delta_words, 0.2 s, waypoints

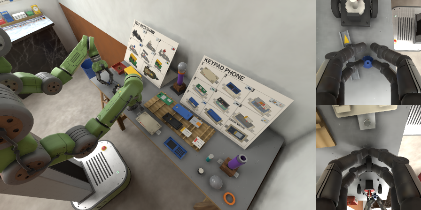R -159 695 508, -19 95 24, -78 1 -63, 0, tips 18 -6 146, 18 7 146, -18 12 146, -18 -11 147. L -341 687 693, 26 91 -33, -79 0 -61, 5, tips 18 10 146, 18 -11 146, -18 -16 146, -18 15 146. Base. Camera 721, -1 81 59, 100 1 0

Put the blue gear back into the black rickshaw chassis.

R down 1 tipaway 0t500502499i500496499m500494498r500507498 L up 9 close 5t500497501i500504500m500500499r500500499 B500501500
